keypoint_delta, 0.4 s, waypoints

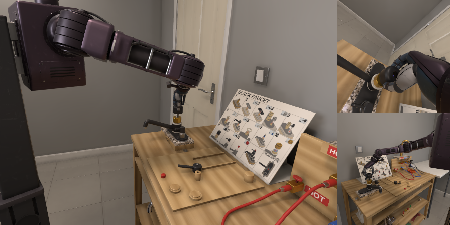R 51 293 973, 0 100 -1, -18 1 98, 43, tips 13 13 105, 18 68 105, 3 69 105, -11 63 102, -23 64 92. Base. Camera 474, 1 31 95, 100 -3 0

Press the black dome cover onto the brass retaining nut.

R499515500498499515504499486t501532490i498481497m501486497r500497499l500500500 B500500500
